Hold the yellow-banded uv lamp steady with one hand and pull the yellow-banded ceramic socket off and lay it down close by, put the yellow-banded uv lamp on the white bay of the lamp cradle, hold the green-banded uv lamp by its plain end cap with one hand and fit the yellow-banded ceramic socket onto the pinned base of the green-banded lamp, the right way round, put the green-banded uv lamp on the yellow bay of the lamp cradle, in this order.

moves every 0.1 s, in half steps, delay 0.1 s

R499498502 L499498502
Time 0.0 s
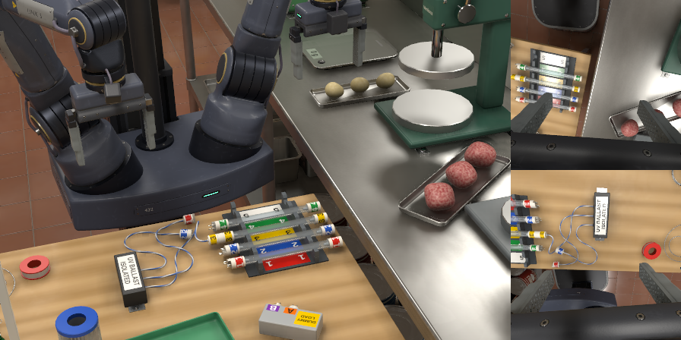C531 R440678560500600500408500462110e382618613 L532666609500600500592500539110e519618685

R499504502 L499506502
R499512502500500500460 L499516502500500500460
R501526503500496500460 L498532499500506500460
R507540504500488500460 L498550495500514500460
R521550507500476500460 L496566488500528500500
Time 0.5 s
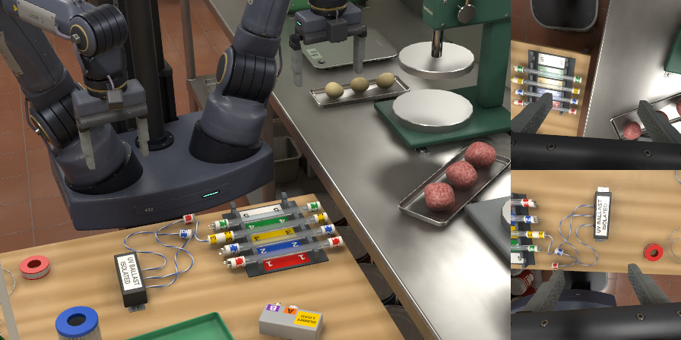C531 R440682560500600500409500460074e382619613 L532671608500600500593500536110e519618685

R535552510500462500464 L495572477500544500500
R544552513500448500500 L492574468498560499460
R552552516498438499500 L491572463498572499460
R556554517498432499500 L489572463498578499461
R556552517501434498500 L490572461500578500500
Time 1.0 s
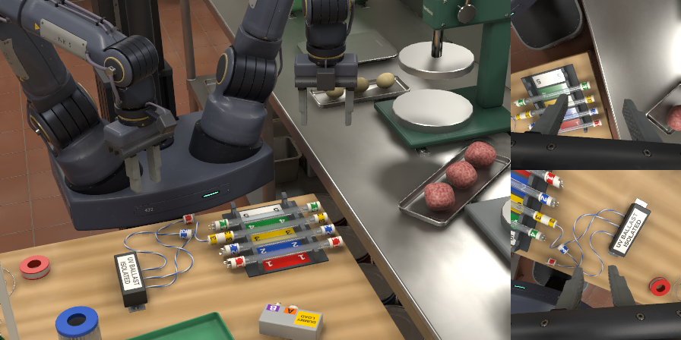C531 R451697563499600500435499424031e388620606 L530691600500600500599500486066e521618678

R559554518501432498500 L491576459500580500500
R558552516500432500500 L491576459500580500500
R558552516500432500500 L490572461497578501500
R558552516500432500500 L490572461497580501500
R552548514499440497500 L491564463498572499500
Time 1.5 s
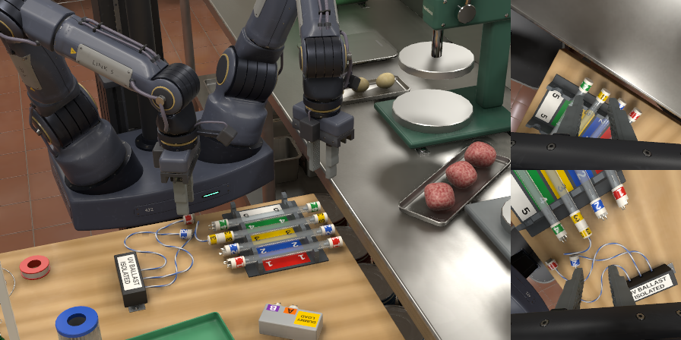C531 R467711566499600500492500400031e398625595 L528711589500600500564501423031e526621662

R542538512499450497500 L493550470498560499500
R528524510500464500500 L494530481500542500500
R515510505500480500500 L497510490500522500500
R508502503 L498500495498510499500
L498498499
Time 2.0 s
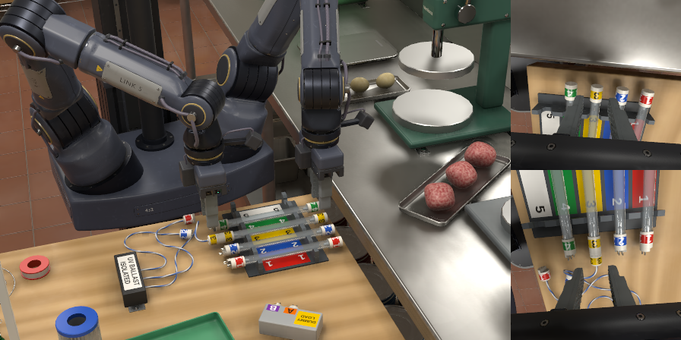C531 R476719568499600500527500404031e407630588 L527721583500600500527501404031e529626652

hold
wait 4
R497498503 L497496501
hold
L497498503
hold
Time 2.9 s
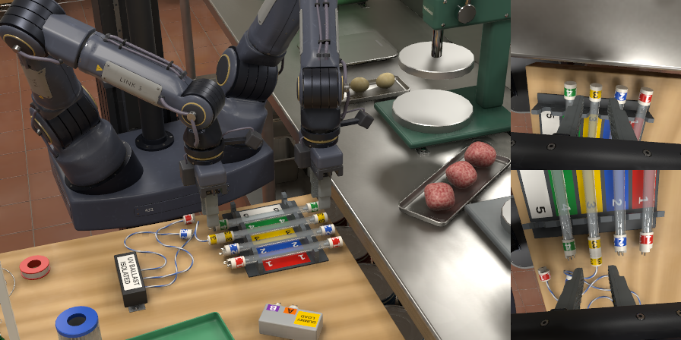C531 R476719569500600500527500404031e407629588 L527720583500600500527500404031e529626652

hold
R499508502500498500500 L498508499
R500520500498496499500 L498520499502498501500
R498538499 L497538501
R497552501 L499550502
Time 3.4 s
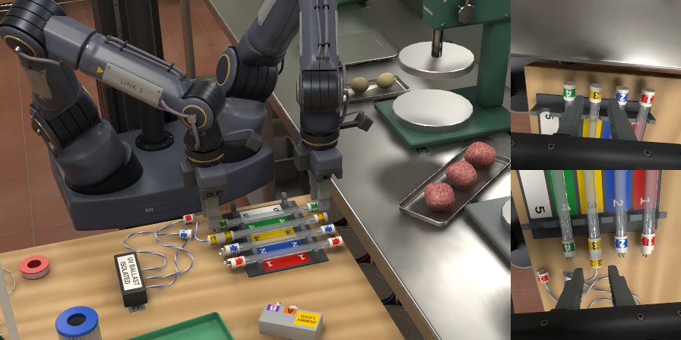C531 R476721569500600500528500404031e407630588 L527723583500600500528500404031e530626651

R497550501 L499548502
R499538502 L499536502
R499520502 L497520501
R499508502 L499508502
L499500502
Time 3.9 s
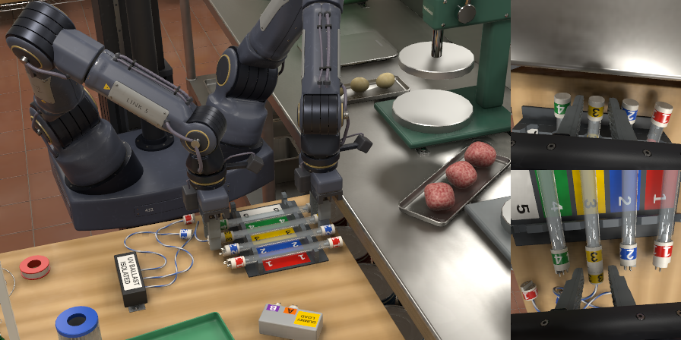C531 R476732568500600500528500404031e410633584 L527733583499600501528501404031e531629646

hold
R497498501500500500469 L497498501498500499469
hold
hold
hold
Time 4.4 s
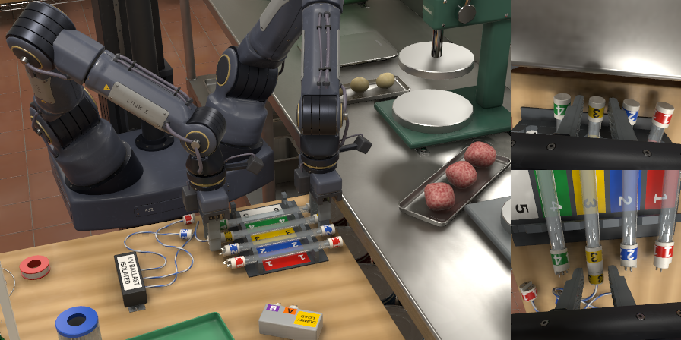C531 R476732569500600500528500404031e410633584 L526734583500600500528500404031e531629646

hold
hold
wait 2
R492498499
R484498497
R475500494
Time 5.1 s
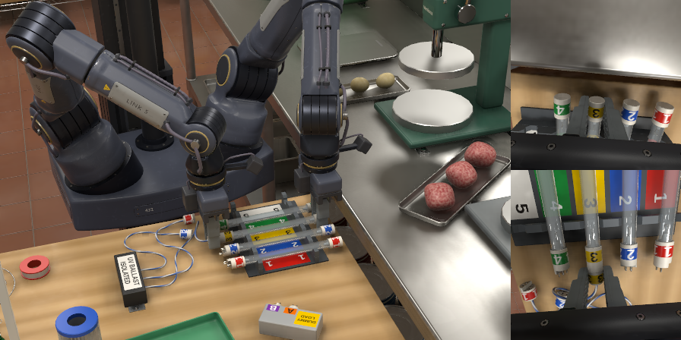C531 R476732568500600500528500404018e410633584 L526734583500600500528500404018e531629646

R465500490
R462502487
R469504485
R491508489
R500514487
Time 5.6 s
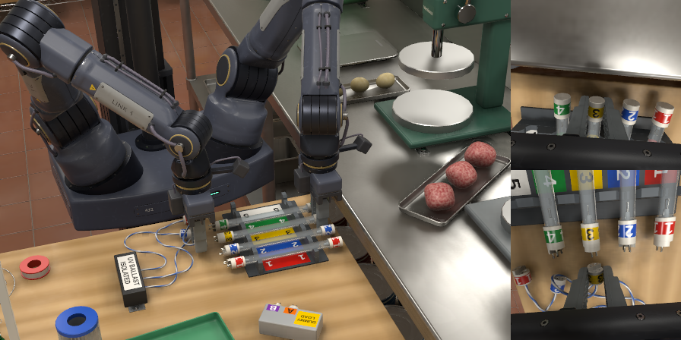C531 R470732566500600500528500404018e406632585 L526734583500600500528500404018e531629646

R501514492
R501508498501500498515
R499502502
R499500504500500500500
R499498502
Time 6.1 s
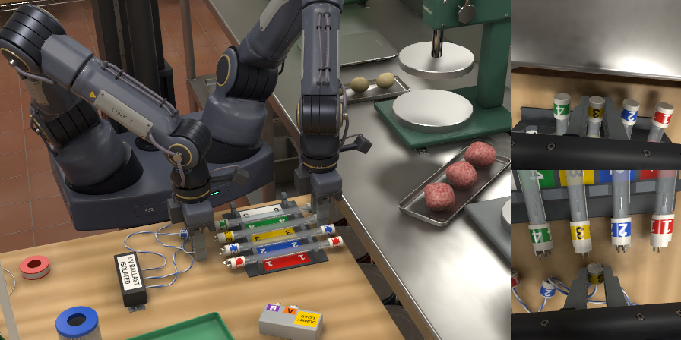C531 R470735564500600500528500404018e406634583 L526734583500600500528500404018e531629646

hold
hold
hold
hold
R497486501 L499486502
R499472502 L499472502
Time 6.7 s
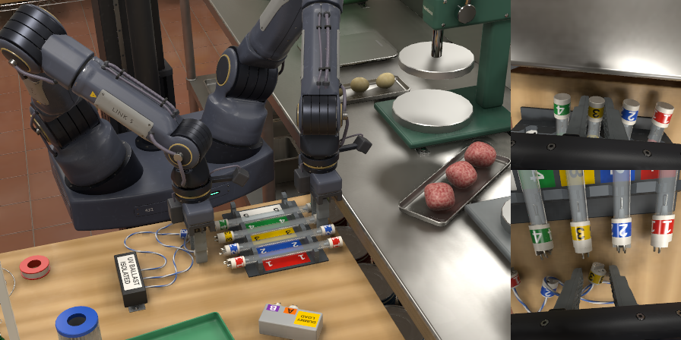C531 R470735564500600500528500404033e407634583 L526734583500600500528500404018e531629646

R501450503 L498456506
R505438504 L495448515
R507442504 L487460538
R507458504 L479480561
R505478504 L477494573
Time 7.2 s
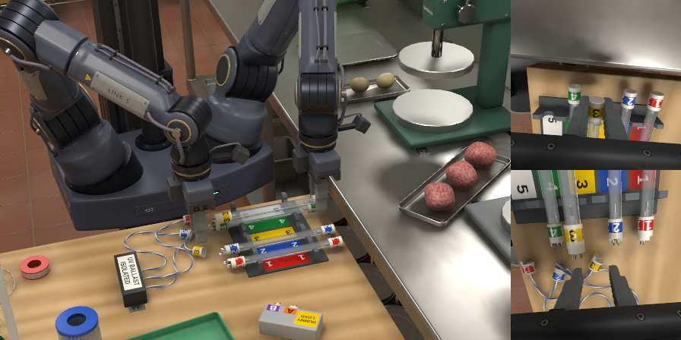C531 R471723564500600500528500404033e404630587 L525724586500600500528500404018e529625654

R502492501 L477502573
L483516556
R499500502 L490526530
L496530511
L499526504
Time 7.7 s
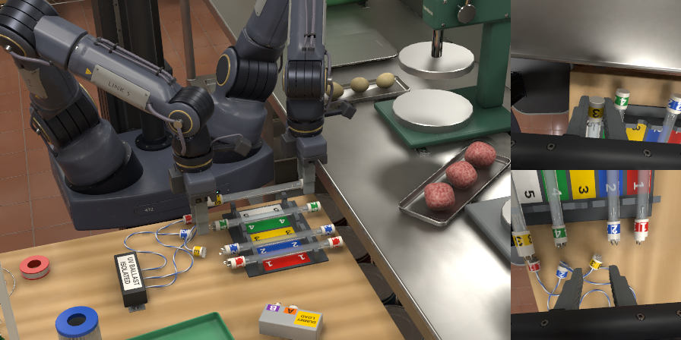C531 R472720565500600500528500404033e404630588 L521726601500600500528500404018e527621665

L499514502
hold
hold
hold
L499504502
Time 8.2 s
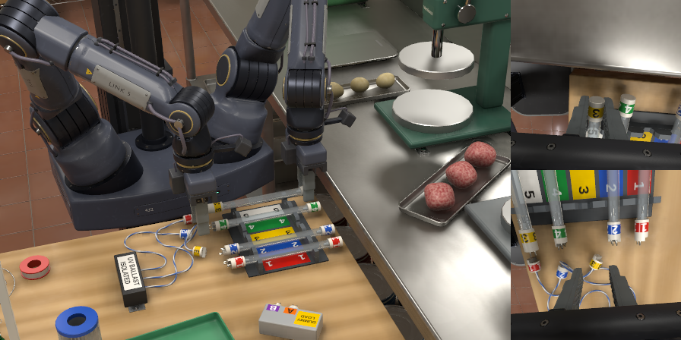C531 R472720565500600500528500404033e404630588 L521730602500600500528500404018e528622662

L499510502
L497514501
L497516501500500500512
hold
L499502502
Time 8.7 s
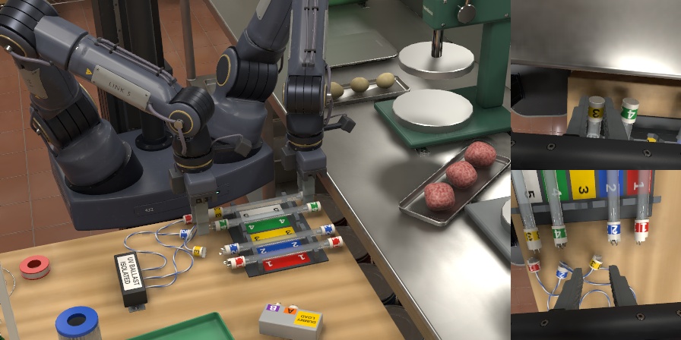C531 R472720565500600500528500404033e404630588 L521734602500600500528500404019e528623660

hold
R497498501500500500496 L499496502
R497500501498506499500 L497486501
R497504501496514501500 L498474499
R497508503492524499500 L499460497504500501500
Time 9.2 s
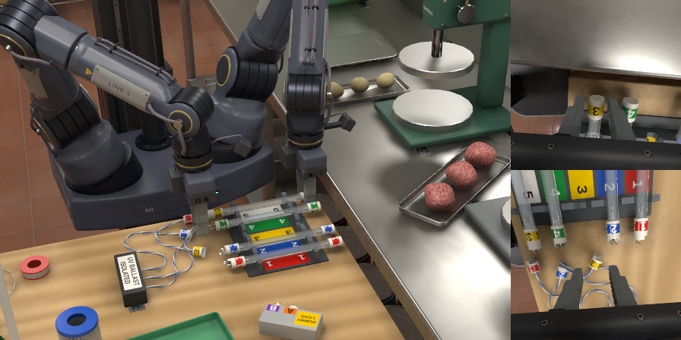C531 R472720565500600499525499403033e404629588 L521732602500600500528500404030e528623661

R494512504490534499500 L502456494509500503500
R492514504487540500500e509494511 L505468480521500505500
R495514502485542499500 L509484467535500510500
R495516502487542500500 L510494457544500513500
R494514504489540501500 L511496455546500514500
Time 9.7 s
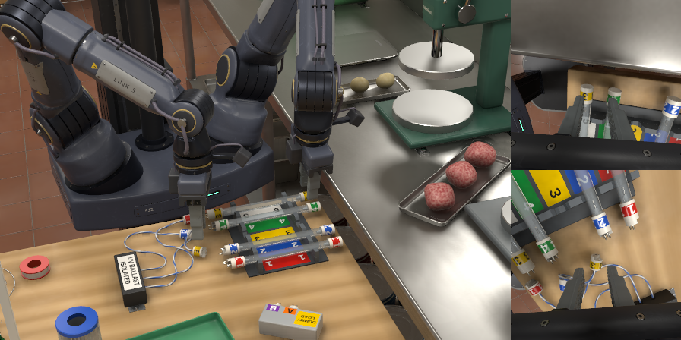C531 R471724565498599489492488401029e406627591 L523724596494598520527521406030e529625655

R495508502491530501500 L507496467535500510500
R497504503494518500500 L505496480523500506500
R497502503496508499500 L503498492511500504500
L501500498
hold
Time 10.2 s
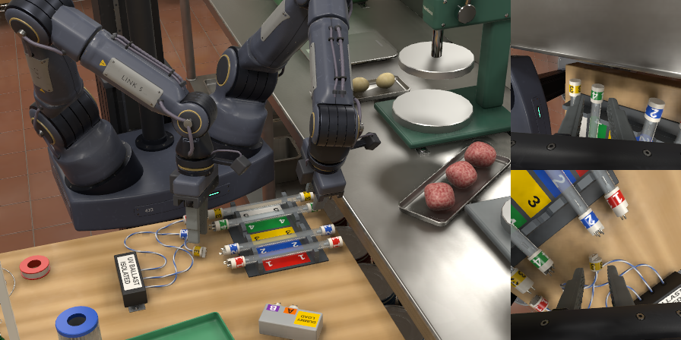C531 R470726565495598483473483405029e409626594 L524723590487590542525544414030e532636635

R499498502
R499500502 L499500502
R498508499500502500500 L499508504501500498500
R496518499 L497520508
R497532497 L495532515
R498538495 L495538521
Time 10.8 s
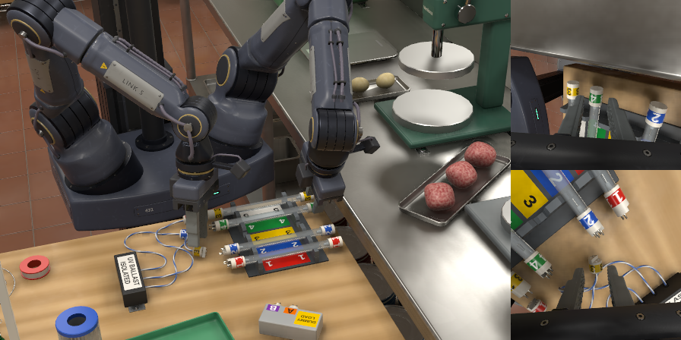C531 R470729565495598483472483406029e410627593 L524727590488590542525544414030e532636635

R497528497 L494530517
R498514499 L497518509
L498508506
hold
hold
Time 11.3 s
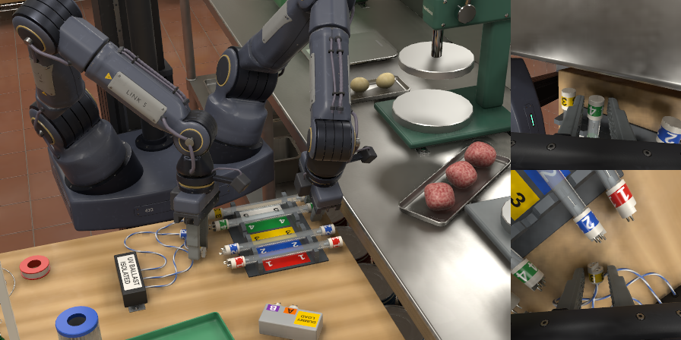C531 R469735564495599483472483406029e412629591 L523733593488590543525544414030e533637634

R497498501500500500471 L498498499498500499471
hold
hold
L499498502
hold
hold
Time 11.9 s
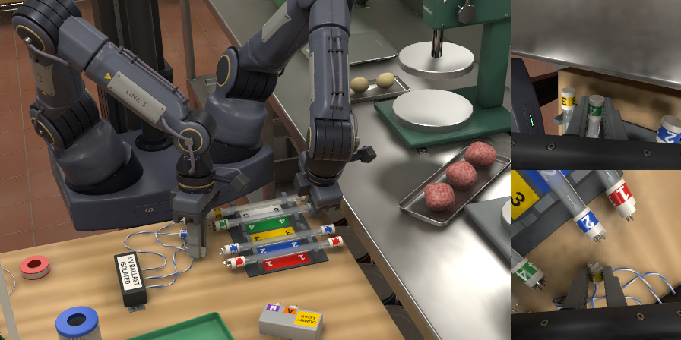C531 R469734564495599484472483406018e412629591 L523733593488590542525544414018e533637635

hold
hold
R499488502 L497486501
R499474502 L497474501
R499464502503500499500 L500460500498502499500
R500464500506500494500 L502456494495504496500
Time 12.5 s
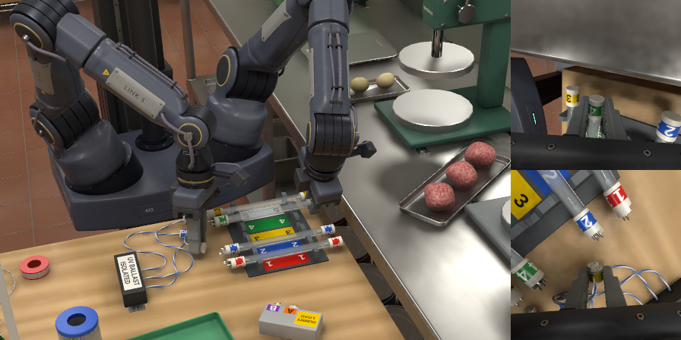C531 R469731564495599484472483406018e411628592 L523729593488590542525543414018e533636636

R499474496511500487500 L505462479484508490500
R499488496517498482500 L508472463472514484500
R501496496520498479500 L512474447456522479500
R501498496521498475500 L512472434446528478500
R501498496521498475500 L512468428440530477500
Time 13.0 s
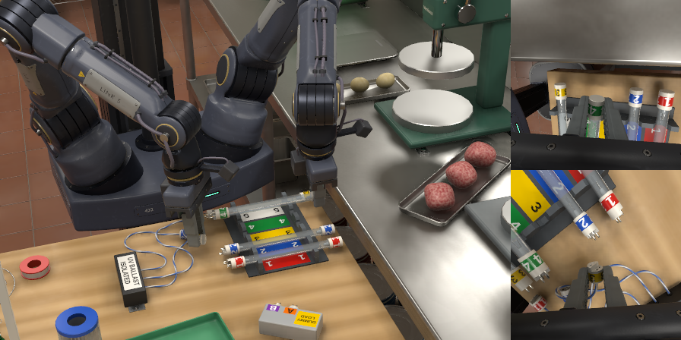C531 R470727563510600497472500404018e403628591 L526720584505598518517517403018e529630642

R501498496521500475500 L507470429440532477500
R502498494523500476500 L506470428439534481500
R502498494523498476500 L501468429440536484500
R503498497521498475500 L497466429441536486500
R501498496521498475500 L493464428440540490500
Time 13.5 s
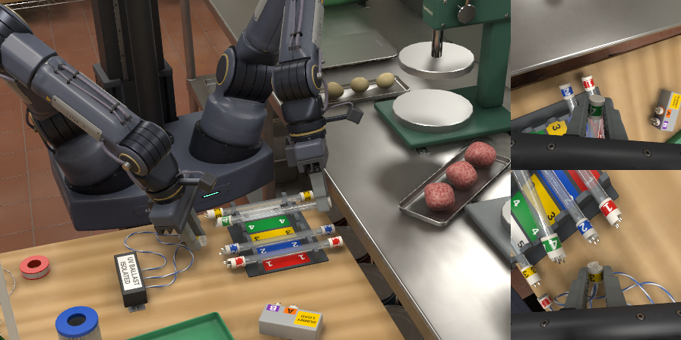C531 R470727561531593518476526406018e392633584 L528712564518590461485463408018e526623655

R502496494521498475500 L490466429441542493500
R502498494523500476500 L491468434442542495500
R501498496519500481500 L486474447452538498500e467490478
R501498498514500484500 L484480461464530500500e451488464
R500496500511498485500 L486480468468526500500e464496462
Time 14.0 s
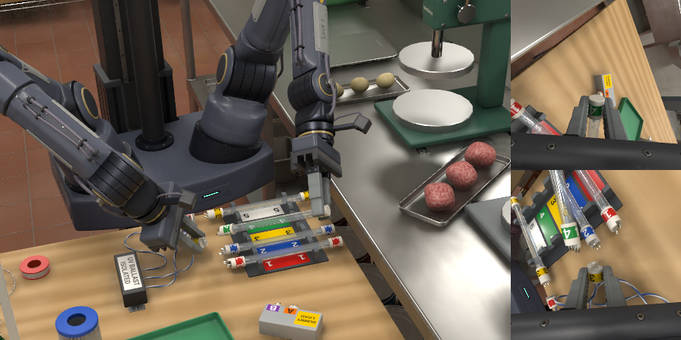C531 R471726560549580534484546413018e384641577 L524705547500560420456428447018e524622657

R501496498513498486500 L488476460466530501500e493512458
R503498497517498482500 L483472450457540502500e519528445
R504496493520500477500 L477470444452546505500
R508492490523500476500 L478472448451546509500
R511490491520498477500 L481476458453544514500
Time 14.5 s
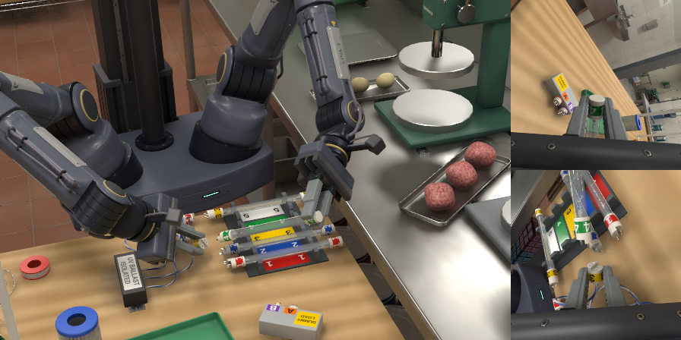C531 R472725558561565545494561421018e378650571 L520698534469527409447415493018e523626644

R513490492515498482500 L489484471459536516500
R513488492510500489500 L495488484468526514500
R510490495 L499492491479516512500
R509492499 L501496498489508509500
R504496501
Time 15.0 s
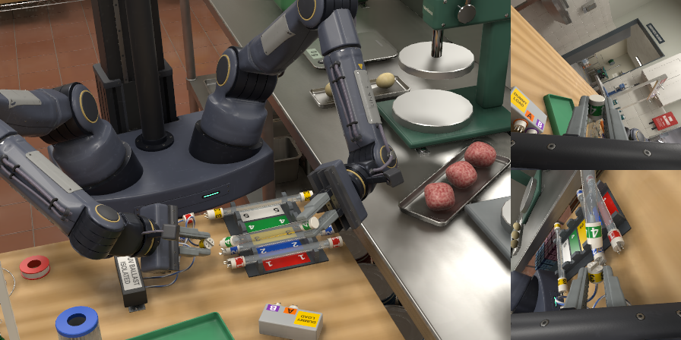C531 R475723556567552552502569428018e377659566 L518695527445496417460413530018e532641629

hold
hold
hold
R505502504501500498500
R511504506503498497500
R515506505503498497500
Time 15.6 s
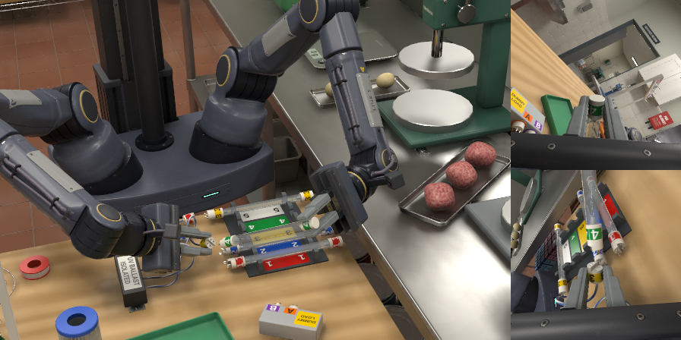C531 R476723556568552552502569428018e377659566 L518695527445495417461413531018e533642628

R516504503503498497500
R515500501 L499498502
R511494498
R512490496
R515488493
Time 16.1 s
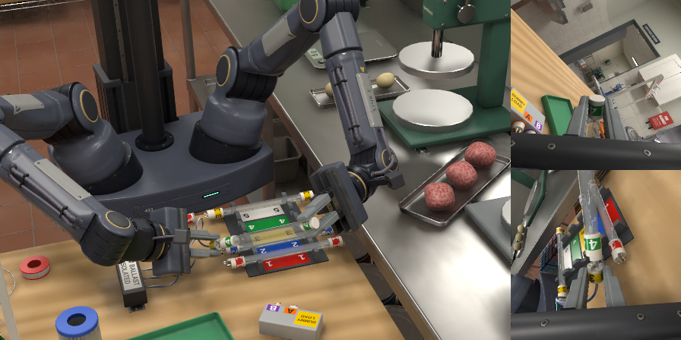C531 R479724556568549554505571430018e380662564 L518695527445495417461413531018e533642628

R518486491
R518484491
R520482490
R521482488
R518484491
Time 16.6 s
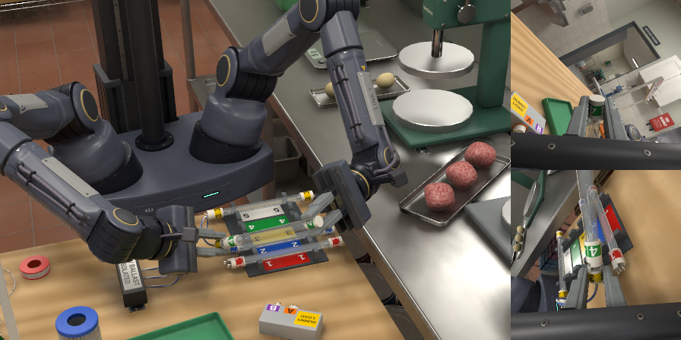C531 R482722554566551555504571430018e384662563 L519694527446495416460414531018e533642629

R515486494
R511488498
R509490499
R499496504
R493500508
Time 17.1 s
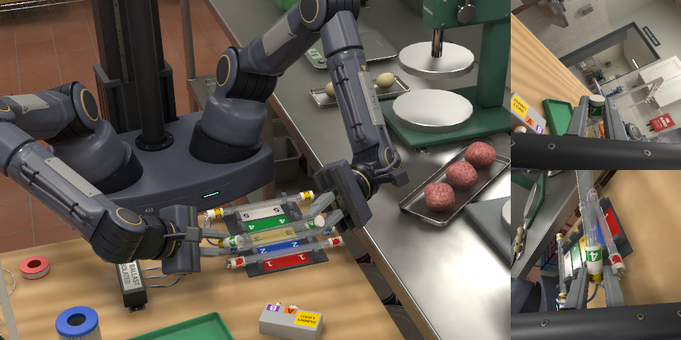C531 R483721553566551555504571430018e384662563 L520694527446495416460414531018e533642629

R489504509
R489504509
R492504506
R494502504
hold
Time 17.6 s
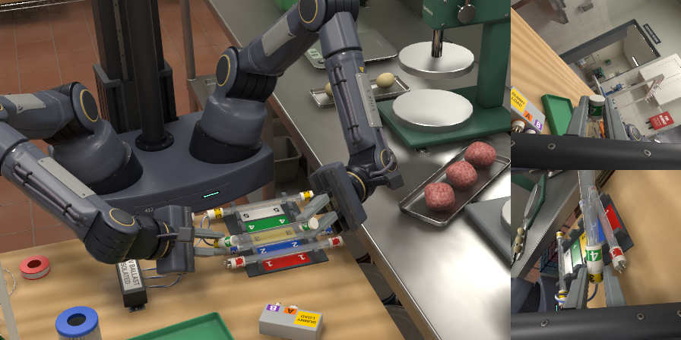C531 R481722555568549554504571429018e381662563 L517696527445495417461413531018e533642628

hold
R499498502500500500500
hold
hold
hold
R499498502500500500500
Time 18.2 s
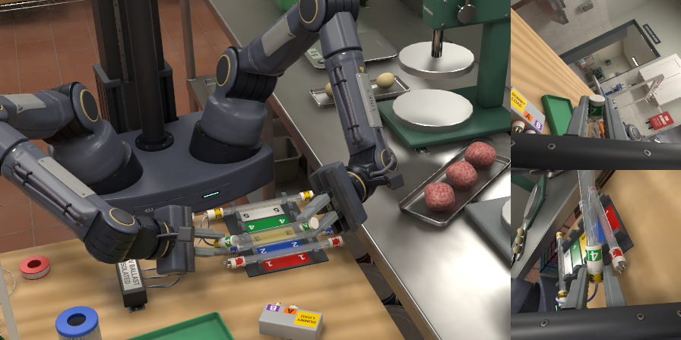C531 R482722555568550553504571429018e381662564 L517695527445495417461413531018e533642628

hold
hold
hold
hold
R499500502500500500518
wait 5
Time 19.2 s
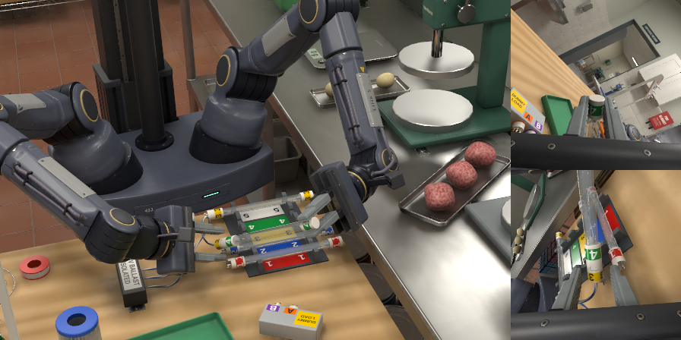C531 R482723554568550553504571429036e382662564 L518695527445495417461413531018e533642628

R492494499
R481490494500498500500
R474486489499498502500
R472480488498500506500 L497498501501498498500
R476478496495504513500 L499500502506494496500
R484480509494506523500 L502502505515488494500
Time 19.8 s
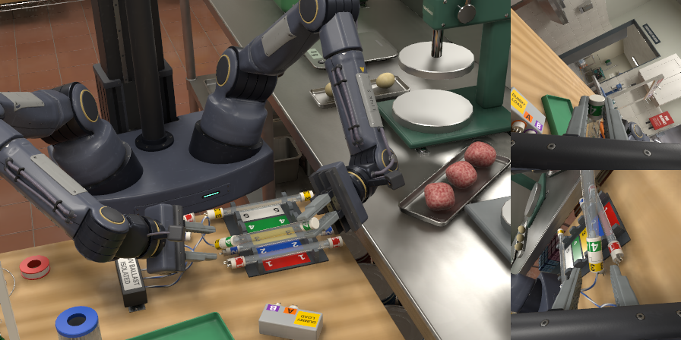C531 R477720552567551554503570429036e380660565 L518695527445495417460413531018e533642628

R490482518492506529540 L511506518525476494500
R491482520490506530540 L522516535534464495500
R489482520489506532540 L531526553541454497500
R489482520491506533540 L532534566544448502500
R489482520490506535540 L531540576548446508500
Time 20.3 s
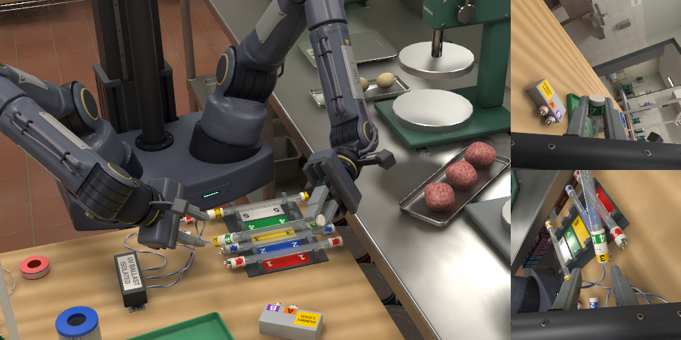C531 R473715556555570545482563424038e383645574 L522699533468519407453412498018e527630639

R488482521491506533540 L527542581549448510500
R488482521489506532540 L522542584551448513500
R488482521489506532528 L513544587551450517500
R490482518492506531500 L505542586552454522500
R492484516492506529500 L501542591553456524500
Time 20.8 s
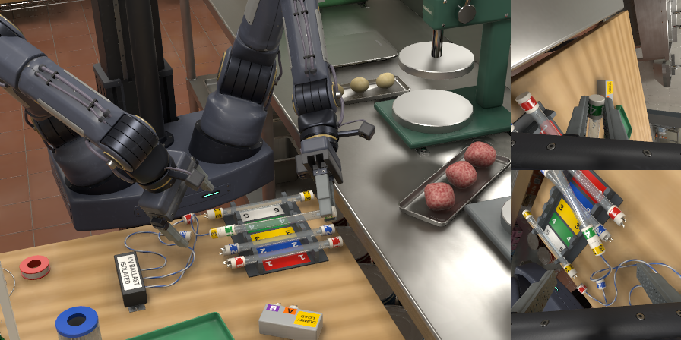C531 R471711561533588536460547421110e390634583 L529710555507558419476422442018e515619655

R494488513493504521500 L495542589552458526500
R497492509496502511500 L489542587552460528500
L488542574544466526500
L490544556531476521500
L490540535518486515500
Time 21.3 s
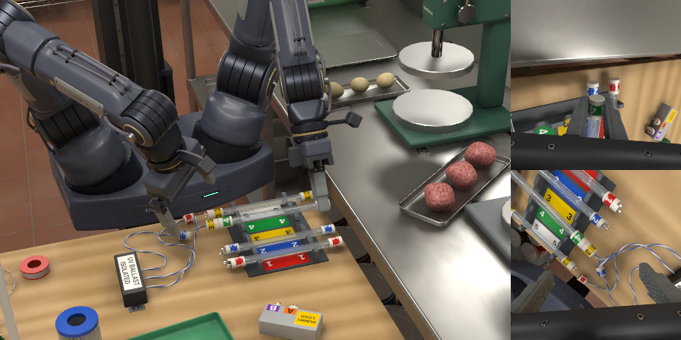C531 R469708563519593531451536421110e395631586 L527722578512590459519457412018e510617659

L495528515508494507500
L499514504
hold
hold
hold
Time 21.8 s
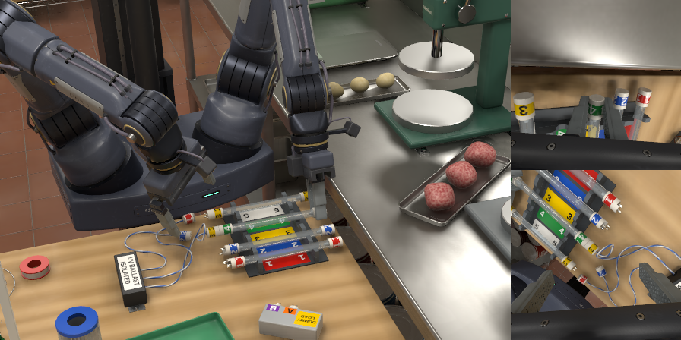C531 R469708563519593531451536421110e395631586 L526729582509594467527466410018e511618656

L502504501
L503510499
L503514499
L500514500501500498512
L499510504
hold
